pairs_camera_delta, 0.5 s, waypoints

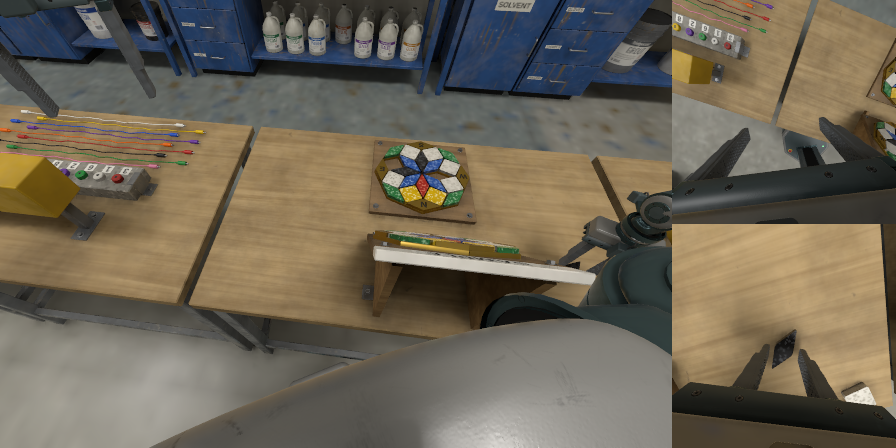R 626 113 754, 0 54 84, 85 44 -28, 53. L -359 -194 441, 0 55 84, 94 -29 19, 128. Base. Head -20 57. Camera 734, 0 -54 -84

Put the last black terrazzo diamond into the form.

R: position x=-1 y=+8 z=+13 | L: position x=+0 y=+0 z=+0 rotation rx=+0.0 ry=+0.0 rz=+0.0 | base forward=+0 left=+0 turn_left=+0.0 | head pan=+0.1 tilt=-0.1
